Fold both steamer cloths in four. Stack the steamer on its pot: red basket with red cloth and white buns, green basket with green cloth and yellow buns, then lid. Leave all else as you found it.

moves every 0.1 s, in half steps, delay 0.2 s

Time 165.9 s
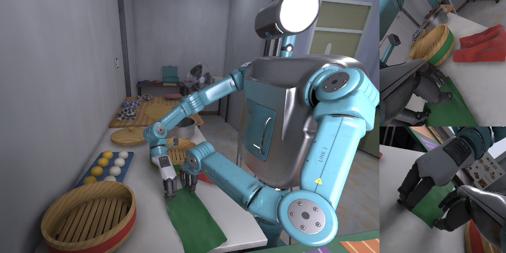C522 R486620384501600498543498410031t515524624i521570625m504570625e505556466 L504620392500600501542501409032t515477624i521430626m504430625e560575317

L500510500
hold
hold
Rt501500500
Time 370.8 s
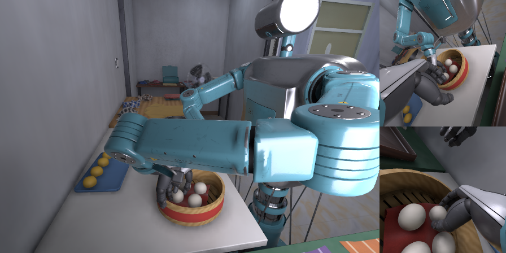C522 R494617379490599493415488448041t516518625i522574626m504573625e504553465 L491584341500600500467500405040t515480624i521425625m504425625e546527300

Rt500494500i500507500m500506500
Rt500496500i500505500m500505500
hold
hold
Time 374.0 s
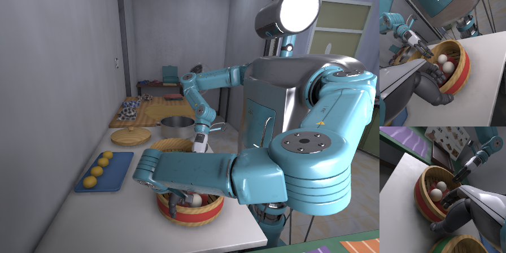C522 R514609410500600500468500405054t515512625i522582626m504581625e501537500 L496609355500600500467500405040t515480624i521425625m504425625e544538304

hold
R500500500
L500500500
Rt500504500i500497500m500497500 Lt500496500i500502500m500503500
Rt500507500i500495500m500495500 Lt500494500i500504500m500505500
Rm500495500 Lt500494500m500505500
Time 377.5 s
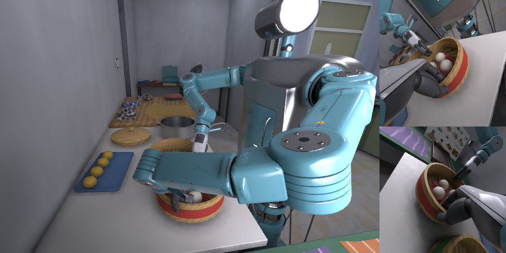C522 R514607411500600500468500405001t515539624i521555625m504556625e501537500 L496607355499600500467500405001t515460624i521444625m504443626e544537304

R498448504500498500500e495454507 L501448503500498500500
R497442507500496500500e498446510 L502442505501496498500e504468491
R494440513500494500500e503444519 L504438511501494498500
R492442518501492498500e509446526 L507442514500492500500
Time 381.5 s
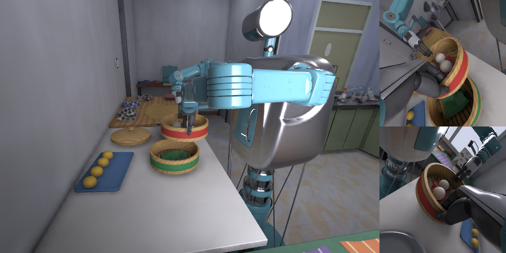C522 R489582500500600500520500402001t515540624i521556625m504556625e529518573 L501582443500600500519500402001t515460624i522445625m503444625e522518352

B500433501
B500434501
B500438500
B500443500
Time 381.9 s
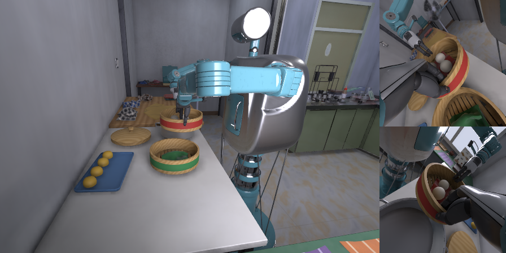C522 R483582529500600500520500402001t515540624i521556625m505556625e523518601 L495582472500600500519500402001t515460624i522445625m503444625e517518380

B500450500
B500457500
B500465500
B500475500
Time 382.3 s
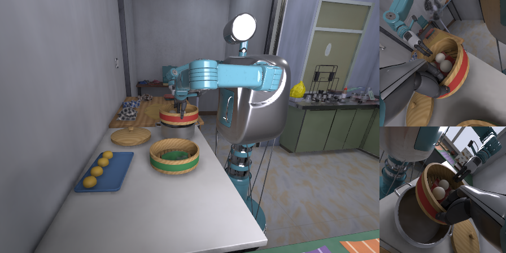C522 R478582554500600500520500402001t515540624i521555625m505556625e519518626 L490582497500600500519500402001t515460624i522445625m503444625e512518405

B500485500
hold
hold
hold
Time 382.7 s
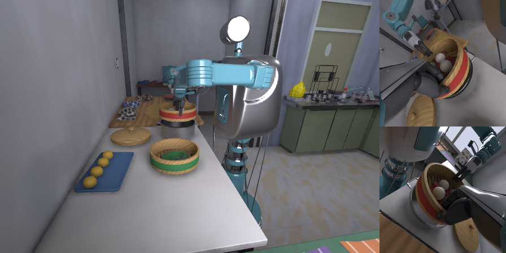C522 R476582566500600499520500402001t515540624i521555625m505556625e516518638 L488582509500600500519500402001t515460624i522445625m503444625e510518417

hold
hold
R501504503 L501504503
R501508503 L501508503
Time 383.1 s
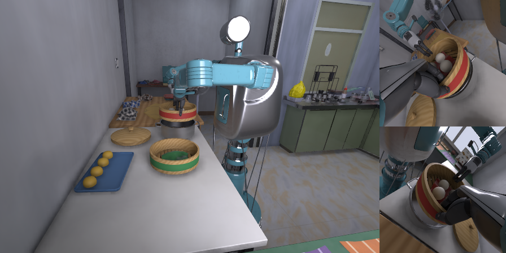C522 R476582565500600500520500402001t515540624i521555625m505556625e516518637 L488582508500600500519500402001t515460624i522445625m503444625e510518417

R500512504 L500512504
R499514506 L499514506
R501518507 L499518506
R500520504 L500520504
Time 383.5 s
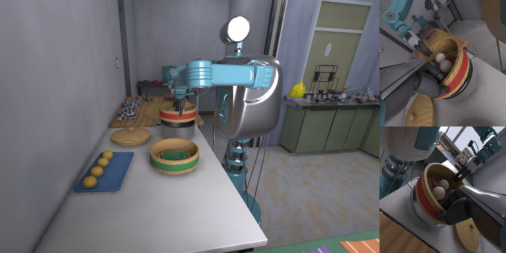C522 R476584566500600500520500402001t515539624i521555625m505556625e516518638 L488583509500600500519500402001t515460624i522445625m503444625e509519417

R501520503 L502520501
R500520500 L502520501
R500520500 L500518500
R500516500 L500516500
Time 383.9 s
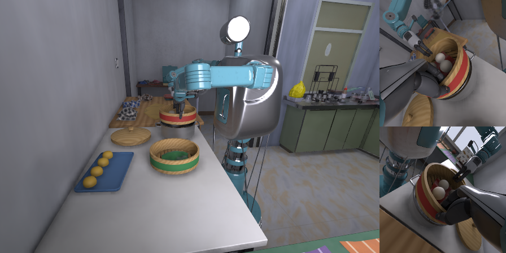C522 R476588567500600500520500402001t515540624i521556626m505556625e516519638 L488588510500600500519500402001t515460624i522445625m503444625e509521419

R502514501 L500514500
R500512500 L500512500
Ri499485493m500496498
L501502498
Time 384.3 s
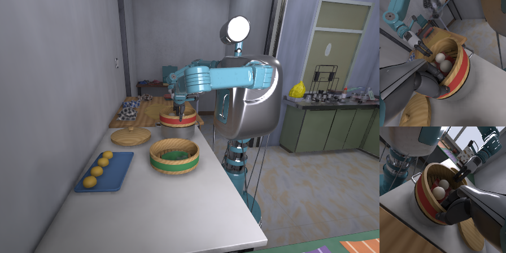C522 R476592567500600500520500402001t515539624i521555625m505556625e515520637 L488591510500600500519500402001t515460624i522445625m503444625e508524419

hold
hold
hold
hold
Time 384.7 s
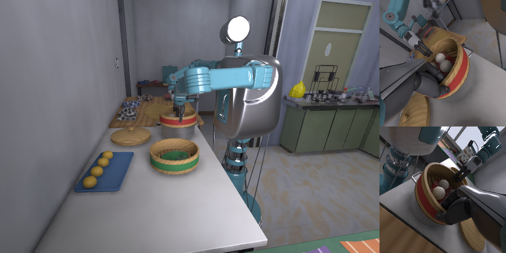C522 R476593567500600500520500402001t515540624i522555625m505556625e515521637 L488592510500600500519500402001t515460624i522445625m503444625e508524419

hold
hold
L499500497
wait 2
R502500501 L501498498
hold
Rt501510496i499492497m500498499 L501500498t501490496i499506498m501505498
R500500500t500501500i500500501m500500501 Lt500501500i500501500m500501500
Rt500499500i500501500m500501500 Li500499500m500499500
Rt500498500i500501500m500502500 Lt500502500i500499500m500499500
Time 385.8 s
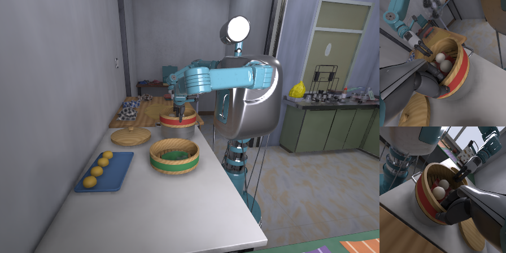C522 R476593567500600500520500402001t516539624i522556625m505556625e515521637 L488592510500600500519500402001t515460624i522444625m503443625e508524419

Rt500498500i500502499m500502499 Lt500502500i500498499m500498499
Rt500498499i500502499m500503499 Lt500503500i500498499m500498499
Rt500491500i500508499m500508500 Lt500509500i500491499m500491499
Rt500486500i499513500m500513500 Lt500514500i499487500m500487500
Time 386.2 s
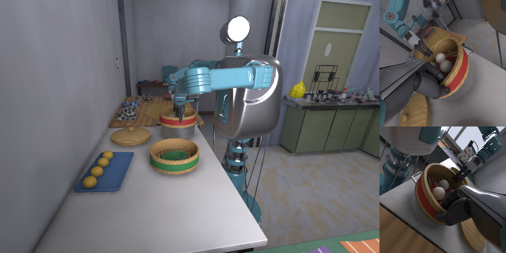C522 R476593567500600500520500402006t515537624i522558626m505558625e515521637 L488592510500600500519500402006t515463624i522442626m503441626e509524419

Rt500485500i499514500m500513500 Lt500517500i499483501m501483501
Rt500489500 Lt500519500i499483501m501484501
Rm499504500 Lt500514500i500488500m501488500
hold
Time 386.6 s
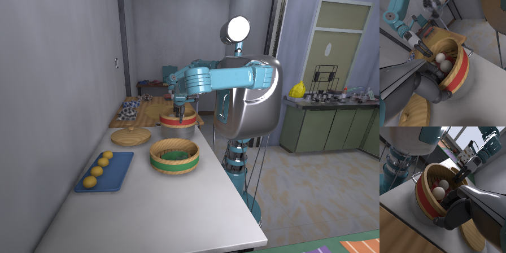C522 R476593567500600500520500402030t515525624i521570625m505570625e515521637 L488592510500600500519500402032t515475624i521429625m503428625e509524419

hold
hold
hold
hold
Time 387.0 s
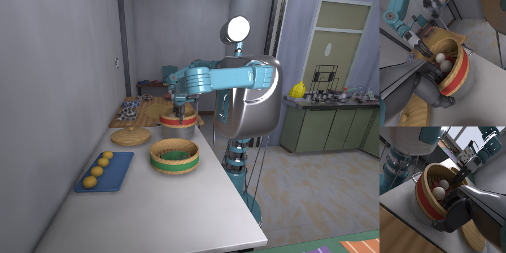C522 R476593567500600500520500402040t515519624i521574625m504574625e515521637 L488592510500600500519500402057t515489624i521417625m504416625e509524419

R500488500 L500488500
R499466502 L500466500
R499450502500502500500 L500450500
R499446502 L500448500e502464496
R499454502 L499456497
R498466504 L497466497
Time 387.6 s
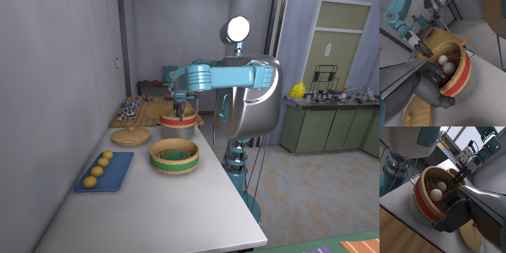C522 R476587567500600500520500402040t515519624i521574625m504574625e517520638 L488587510500600500519500402058t515489624i521417625m504416625e509521418

R498476504 L495474496
R498482504 L492480492500496500500
R496486505 L486484487500492500500
R494488504 L480484480500488500500
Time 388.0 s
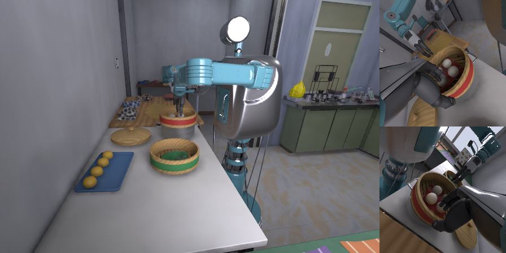C522 R476579567500600500519500402040t515519624i521574625m504574625e518519639 L488579509500600500519500402058t515489624i521417625m504416625e509516417

R494488504 L472484475500486500500
R494488504 L464484467500480500500
R493488506 L456484461502476501500
R493490506 L450486454502472501500e516490479
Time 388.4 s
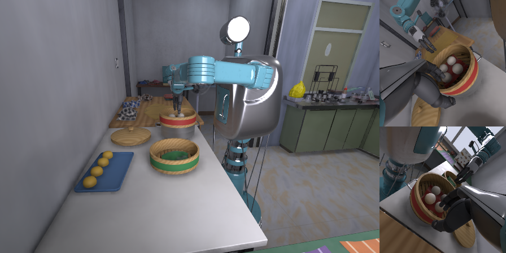C522 R475576568500600500519500402040t515519624i521574625m504574625e519518639 L484575505500600500527500404058t515489624i521417625m504416625e511514414

R493490506e498490499 L443488449502468501500e519484476
R491492505 L438490442502464501500
R489492504 L435490439502462501500
R491494505 L429492437500460500500
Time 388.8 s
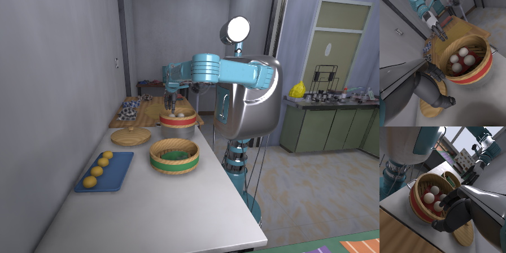C522 R474574570500600500519500402040t515519624i521574625m504574625e519518639 L474573496499600501545502411058t515489624i521417625m504416625e515512410

R491494505 L428492436499460502500
R494496504 L429494437501462503500
R495496502 L433498438501464503500e504496495
R495496502 L436500442501466503500
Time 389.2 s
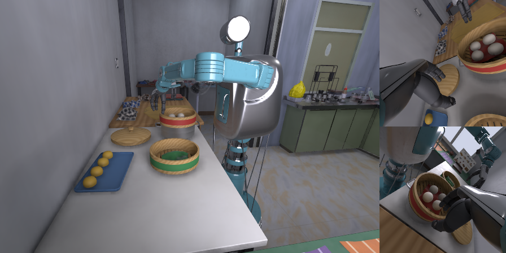C522 R472573571500600500519500402040t515519624i521574625m504574625e518517638 L459571483499600502568502427058t515489624i521417625m504416625e517512406

R497496503 L439498445501468503500
R497498503 L441500446499468502500
R497498503500502500500 L442500447499468502500
R497498501 L442502447499470502500
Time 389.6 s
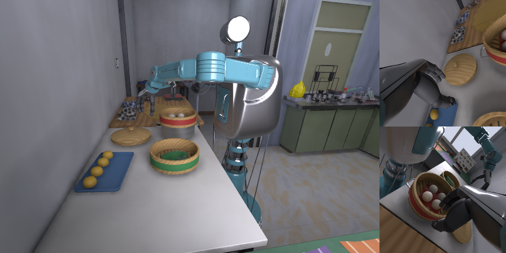C522 R471572571500600500519500402040t515519624i521574625m504574625e517516638 L446570471497600503584504446058t515489624i521417625m504416625e518512406

R497498501 L443500449501472503500e491502511
R497498501 L445500450501472503500e489498515
L447500451499474502500
R499498502 L448500454499474502500
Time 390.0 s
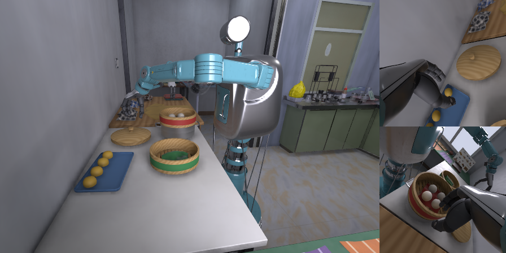C522 R470571571500600500519500402040t515519624i521574625m504574625e517516638 L434570460496600502594505465058t515489624i521417625m504416625e516513408

L449500456498476504500
R497498501 L453500458498476504500
L457500459499478502500
L458500462501480503500
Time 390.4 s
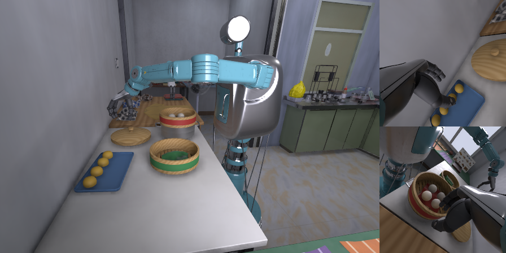C522 R470571572500600500519500402040t515519624i521574625m504574625e517516638 L423570451494600501598506483058t515489624i521417625m504416625e513514412

L459500465501482503500
L462502466499482502500
L464502467499482502500
R499500502 L463500469498482504500
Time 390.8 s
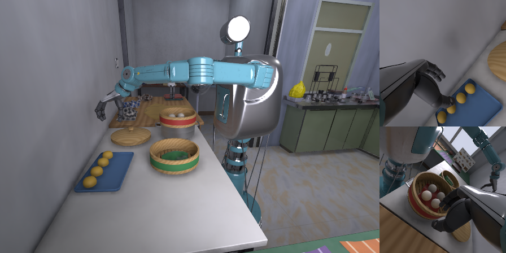C522 R470571572500600500519500402040t515519624i521574625m504574625e517516638 L414570442493600501600507497058t515489624i521417625m504416625e510516417

L465500470498484504500
L467500470499484502500
L475502476499488502500
L488502488
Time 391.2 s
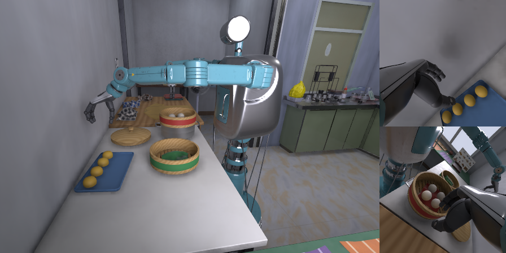C522 R469571572500600500519500402040t515519624i521574625m504574625e517516638 L407571436492600499599508510058t515489624i521417625m504416625e506519425

hold
hold
hold
R500498500
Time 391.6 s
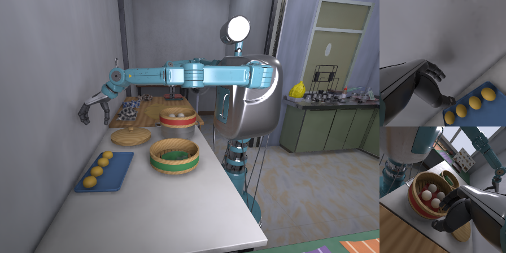C522 R469571572500600500519500402040t515519624i521574625m504574625e517516638 L403571433491600499598509515058t515489624i521417625m504416625e504521431

L500504500
Re500506500 L500510500e497512497
Re499514502 L500516500e497524492
R500500500e499520502 L498522499501498498500e497532488
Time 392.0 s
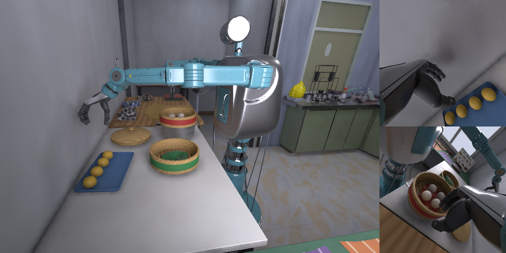C522 R470571572500600500519500402040t515519624i521574625m504574625e517516638 L403571433491600499598509515058t515489624i521417625m504416625e504521431

R500498500e499522502 L498526499e496536483
Re499528502 L500530500e498542480
Re499530502 L500532500e499546478
Re497534501 L500538500e497552477
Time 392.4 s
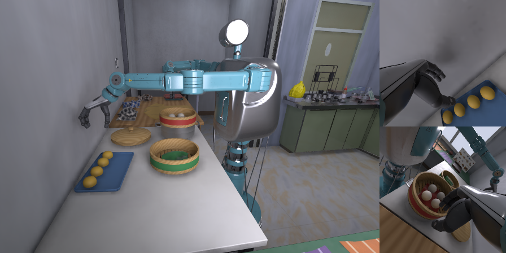C522 R470571572500600500519500402040t515519624i521574625m504574625e517520638 L403576433492600499598508516058t515489624i521417625m504416625e503527428

Re496538500 L499544502e495556476
Re496540500 L498544499e495558476
Re494538499 L500544500e496562479
Re494536499 L500544500e495562481
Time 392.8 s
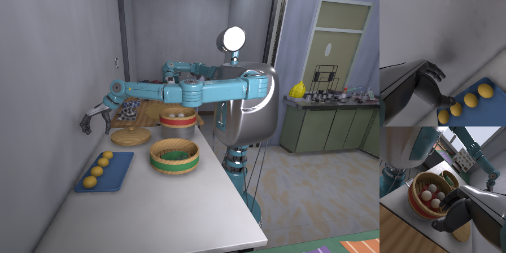C522 R470571572500600500519500402040t515519624i521574625m504574625e517527639 L403583433492600499598508516058t515489624i521417625m504416625e503537424

Re492536499 L500546500e495562482
Re490538498 L500546500e495562482
Re490538498 L500544500e495564482
Re488538497 L500542500e494564484
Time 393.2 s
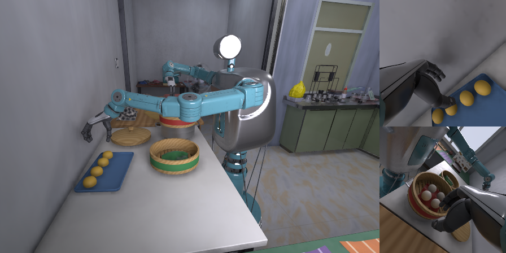C522 R469570572500600500519500402040t515519624i521574625m504574625e516534639 L403593433492600499598508516058t515489624i521417625m504416625e502550419

Re488538497 L500540500e494562484
Re486538496 L500534500e493560486
R500502500e486536496 L500530500e492558488
Re488528497 L500526500e493550491
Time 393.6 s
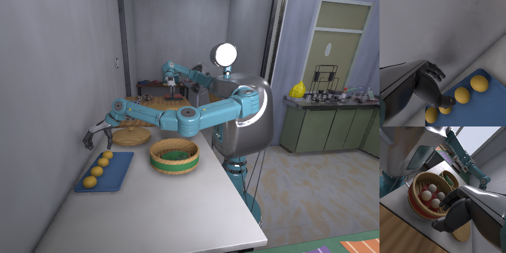C522 R470570572500600500519500402040t515519624i521574625m504574625e513542639 L403602433492600499598508516058t515489624i521417625m504416625e501563416

Re490520498 L500522500e495542496
Re492514499 L502514501e496534498
R500502500 L502510501e497528501
Le498520504
